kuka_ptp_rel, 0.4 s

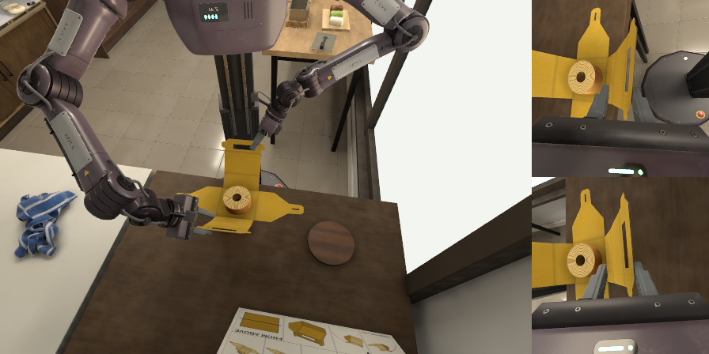R joints 47 40 -69 75 -65 6 42, 457 -124 146, -13 55 -83, 92 -24 -30, 39. L joints 14 60 -97 126 10 -31 -22, 170 39 142, 21 -57 -79, -89 23 -40, 32. Torso joints 935. Base. Camera 803 -3 833, -57 7 -82, 13 99 -1

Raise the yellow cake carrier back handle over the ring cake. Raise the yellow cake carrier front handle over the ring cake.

R: PTP_REL {A1 -0.63, A2 2.15, A3 1.41, A4 5.44, A5 -2.50, A6 0.30, A7 3.85}
R: GRIP(25.9)
L: PTP_REL {A1 5.59, A2 -0.15, A3 5.19, A4 2.80, A5 -14.32, A6 -3.37, A7 12.86}
L: GRIP(26.2)
